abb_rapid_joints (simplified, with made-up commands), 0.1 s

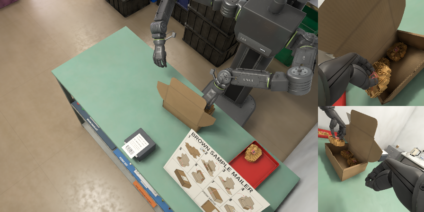R joints 79 87 -91 108 117 -37 -15, 468 -328 953, -3 36 -93, 91 40 13, 0, tips 13 35 104, 18 42 105, 3 41 104, -11 42 102, -23 44 92. L joints 107 15 -118 101 68 -58 86, 518 -22 944, -10 2 -99, -98 18 11, 17, tips 12 -25 104, 18 -55 105, 3 -54 105, -10 -47 102, -23 -50 91. Torso joints 713. Base. Camera 1203 162 2084, -40 -27 -88, -63 78 4
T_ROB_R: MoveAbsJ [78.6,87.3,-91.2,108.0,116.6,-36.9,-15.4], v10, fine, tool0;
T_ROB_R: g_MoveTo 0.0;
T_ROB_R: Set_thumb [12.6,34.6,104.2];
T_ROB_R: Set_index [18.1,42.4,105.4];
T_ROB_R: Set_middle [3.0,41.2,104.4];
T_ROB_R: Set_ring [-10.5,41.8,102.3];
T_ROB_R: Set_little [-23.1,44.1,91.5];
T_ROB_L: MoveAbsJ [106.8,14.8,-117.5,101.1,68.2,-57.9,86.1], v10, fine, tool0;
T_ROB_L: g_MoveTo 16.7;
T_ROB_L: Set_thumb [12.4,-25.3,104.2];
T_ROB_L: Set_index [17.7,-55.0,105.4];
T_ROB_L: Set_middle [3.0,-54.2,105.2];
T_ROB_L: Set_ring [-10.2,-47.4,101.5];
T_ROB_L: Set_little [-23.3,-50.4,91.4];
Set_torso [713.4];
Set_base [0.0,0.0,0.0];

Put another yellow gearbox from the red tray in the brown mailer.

T_ROB_R: MoveAbsJ [78.6,87.3,-91.2,108.1,116.5,-36.9,-15.3], v10, fine, tool0;
T_ROB_R: Set_thumb [12.7,38.1,103.0];
T_ROB_R: Set_index [17.7,39.6,104.7];
T_ROB_R: Set_middle [3.0,41.2,104.7];
T_ROB_R: Set_ring [-10.5,42.6,102.3];
T_ROB_R: Set_little [-23.1,44.2,91.5];
T_ROB_L: MoveAbsJ [105.5,10.4,-117.0,97.2,68.4,-58.0,87.1], v200, fine, tool0;
T_ROB_L: g_MoveTo 2.1;
T_ROB_L: Set_thumb [13.4,-38.7,100.0];
T_ROB_L: Set_index [17.4,-47.2,103.3];
T_ROB_L: Set_middle [3.2,-49.5,103.5];
T_ROB_L: Set_ring [-10.2,-47.3,101.4];
T_ROB_L: Set_little [-23.4,-51.1,91.5];
Set_base [0.0,-0.1,0.0];
